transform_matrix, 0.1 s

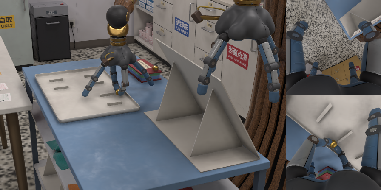R 581 -240 22, 0 0 -100, -10 -99 0, 18, tips 0 -20 176, 133 0 168, 0 18 176, -134 0 166. L 613 452 298, 0 0 -100, 0 -100 0, 195, tips 0 110 179, 110 0 179, 0 -110 179, -110 0 179. Base. Camera 1330 1234 689, -46 -80 -38, -87 50 1
right matrix: 0.995 -0.104 0.002 0.581 -0.104 -0.995 0.005 -0.240 0.001 -0.005 -1.000 0.022; gripper: 0.018; thumb: 0.000 -0.020 0.176; index: 0.133 0.000 0.168; middle: 0.000 0.018 0.176; ring: -0.134 0.000 0.166
left matrix: 1.000 0.000 -0.002 0.613 0.000 -1.000 0.001 0.452 -0.002 -0.001 -1.000 0.298; gripper: 0.195; thumb: 0.000 0.110 0.179; index: 0.110 0.000 0.179; middle: 0.000 -0.110 0.179; ring: -0.110 0.000 0.179
base: 0.000 0.000 0.000

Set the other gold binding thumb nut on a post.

right matrix: 0.996 -0.087 0.003 0.572 -0.087 -0.996 -0.003 -0.245 0.003 0.003 -1.000 0.054; gripper: 0.003; thumb: 0.000 -0.005 0.168; index: 0.127 0.000 0.172; middle: 0.000 -0.002 0.164; ring: -0.126 0.000 0.171
left matrix: 1.000 0.000 -0.001 0.613 0.000 -1.000 0.001 0.452 -0.001 -0.001 -1.000 0.298
